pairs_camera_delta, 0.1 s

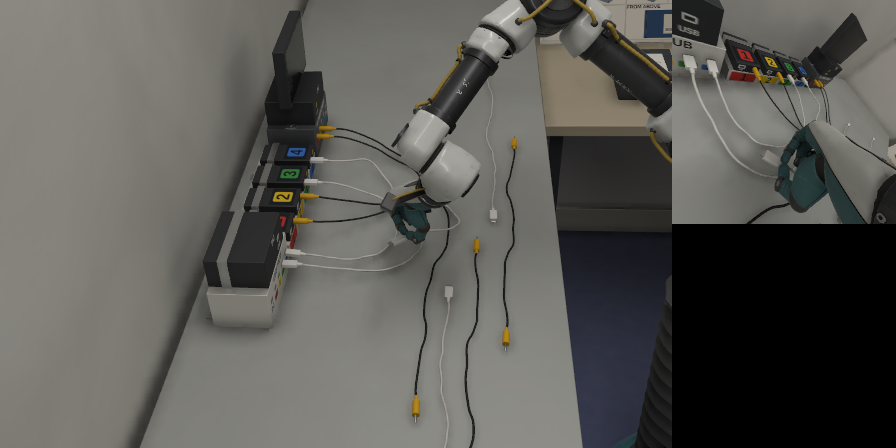R 125 23 1455, 8 77 63, -49 -52 70, 0, tips 17 38 107, 19 51 108, 6 44 69, -10 41 62, -22 40 55. Base. Camera 1815, -8 -78 -62

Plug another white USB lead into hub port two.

position x=+0 y=+0 z=+0 rotation rx=+0.0 ry=-0.1 rz=-0.1 thumb thumb_x=+3 thumb_y=+13 thumb_z=-8 index index_x=+3 index_y=-12 index_z=-9 middle middle_x=+0 middle_y=+0 middle_z=+0 ring ring_x=+0 ring_y=+0 ring_z=+0 little little_x=+0 little_y=+0 little_z=+0 | base forward=+0 left=+0 turn_left=+0.0
